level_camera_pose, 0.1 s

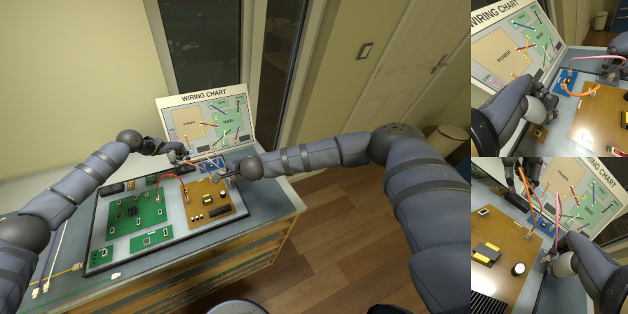R -17 560 425, -7 100 5, -37 -7 93, 0, tips 15 38 124, 16 59 126, 6 45 63, -10 43 56, -22 42 51. L -203 531 481, 35 93 -15, -40 0 -92, 13, tips 15 -27 125, 15 -66 125, 6 -44 74, -10 -40 66, -22 -39 60. Base. Camera 625, 0 71 70, 100 0 0
R496640356493600505463493593000t500500500i500500500m500500500r500500500l500500500 L449633370535593485460500408013t500500500i500500500m500500500r500500500l500500500 B500500500

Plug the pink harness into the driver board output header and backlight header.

R495641356494600504463493593000t501504499i501496499r500500501 Lm500500499l500500501
